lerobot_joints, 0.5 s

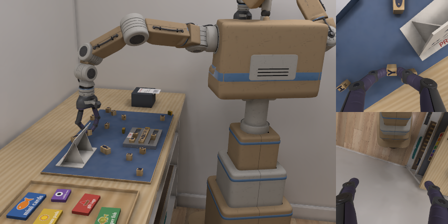R joints 149 -13 -120 77 -59 65 92, 346 -12 351, 0 0 -100, 0 100 0, 126, tips 0 -74 146, 0 74 147. L joints 65 124 -111 73 -52 25 -5, -70 728 58, -1 0 -100, -63 78 1, 15, tips 0 16 146, 0 -16 146. Torso joints 493. Base. Camera -1419 588 629, 93 -12 -35, -12 -99 2
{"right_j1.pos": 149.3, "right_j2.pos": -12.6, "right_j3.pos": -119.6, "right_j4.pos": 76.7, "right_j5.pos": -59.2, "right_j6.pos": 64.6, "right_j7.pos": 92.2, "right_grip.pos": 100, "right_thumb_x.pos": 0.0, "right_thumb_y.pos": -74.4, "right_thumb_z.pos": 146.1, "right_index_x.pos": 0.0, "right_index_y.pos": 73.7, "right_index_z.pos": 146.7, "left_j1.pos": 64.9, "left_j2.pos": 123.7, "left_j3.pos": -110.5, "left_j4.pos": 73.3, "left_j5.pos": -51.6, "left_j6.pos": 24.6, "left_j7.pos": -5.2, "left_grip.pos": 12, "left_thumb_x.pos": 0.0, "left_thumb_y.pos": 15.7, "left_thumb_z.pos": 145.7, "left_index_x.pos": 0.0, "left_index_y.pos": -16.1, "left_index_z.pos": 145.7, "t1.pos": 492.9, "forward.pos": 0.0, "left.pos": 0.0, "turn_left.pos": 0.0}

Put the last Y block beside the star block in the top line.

{"right_j1.pos": 149.2, "right_j2.pos": -12.7, "right_j3.pos": -119.6, "right_j4.pos": 76.6, "right_j5.pos": -59.2, "right_j6.pos": 64.5, "right_j7.pos": 92.2, "right_grip.pos": 100, "right_thumb_x.pos": 0.0, "right_thumb_y.pos": -74.4, "right_thumb_z.pos": 146.1, "right_index_x.pos": 0.0, "right_index_y.pos": 73.6, "right_index_z.pos": 146.8, "left_j1.pos": 75.7, "left_j2.pos": 138.7, "left_j3.pos": -102.7, "left_j4.pos": 95.7, "left_j5.pos": -66.3, "left_j6.pos": 9.0, "left_j7.pos": 45.2, "left_grip.pos": 0, "left_thumb_x.pos": 0.0, "left_thumb_y.pos": 7.1, "left_thumb_z.pos": 142.7, "left_index_x.pos": 0.0, "left_index_y.pos": -4.6, "left_index_z.pos": 141.7, "t1.pos": 493.4, "forward.pos": 0.2, "left.pos": 0.0, "turn_left.pos": 0.0}
